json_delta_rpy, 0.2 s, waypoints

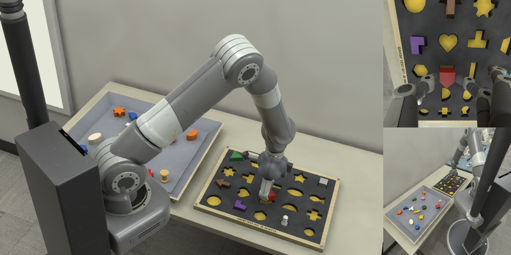R 570 -101 867, 3 1 -100, 90 43 3, 34, tips 0 -29 176, 30 100 174, 0 28 178, -30 100 174. Base. Camera -369 -734 2042, 52 57 -64, 75 -66 2

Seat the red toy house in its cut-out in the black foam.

{"arm": {"position": {"x": 0.5, "y": 0.2, "z": -3.6}, "rotation": {"roll": -0.2, "pitch": -0.3, "yaw": -0.1}, "grip": 0.13, "thumb": {"thumb_x": 0.0, "thumb_y": 5.3, "thumb_z": -1.2}, "index": {"index_x": 0.0, "index_y": 0.4, "index_z": -0.2}, "middle": {"middle_x": 0.0, "middle_y": -7.7, "middle_z": -1.9}, "ring": {"ring_x": 0.0, "ring_y": 0.4, "ring_z": -0.6}}}
